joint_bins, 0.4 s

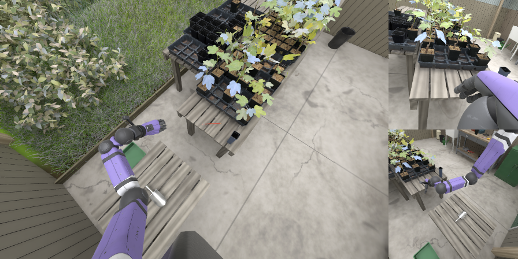R joints -76 20 78 83 -48 27, 326 428 314, 20 38 -90, 88 -47 0, 93, tips 15 -10 122, 21 103 119, 4 105 123, -13 105 119, -28 101 98. Torso joints 508. Base. Camera 243 36 1046, 28 24 -93, 65 -76 0

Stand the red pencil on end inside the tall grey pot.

128 127 124 122 129 136 255 128 128 128 128 128 128 128 128 128 128 128 128 128 128 128 100 128 128 128
